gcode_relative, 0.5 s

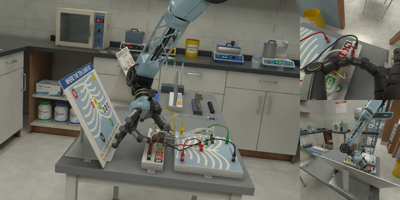R 705 -36 864, -11 77 -63, 99 14 0, 0, tips 0 -14 158, 30 117 163, 0 10 160, -30 117 163. Camera 908 1137 1298, -15 -96 -24, -99 13 9

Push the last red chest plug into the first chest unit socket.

G91 G1 X0.0 Y-1.1 Z-5.5 A0.0 B0.0 C0.0 S0.3
M100 (thumb) 0.0 2.1 -1.6
M100 (index) 0.0 -4.1 2.7
M100 (middle) 0.0 -3.6 -2.7
M100 (ring) 0.0 -3.4 2.6
